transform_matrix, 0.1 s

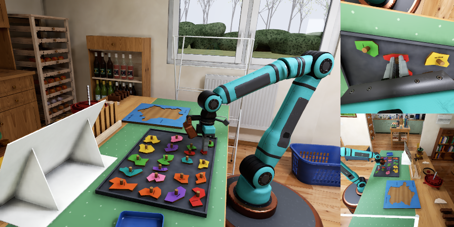R 342 136 33, 0 0 -100, -29 96 0, 10. Camera 349 1089 527, 16 -93 -33, -98 -18 4
matrix: -0.957 -0.288 0.001 0.342 -0.288 0.957 0.002 0.136 -0.001 0.002 -1.000 0.033; gripper: 0.010

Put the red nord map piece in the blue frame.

matrix: -0.958 -0.288 0.002 0.344 -0.288 0.958 0.003 0.135 -0.002 0.002 -1.000 0.050; gripper: 0.000
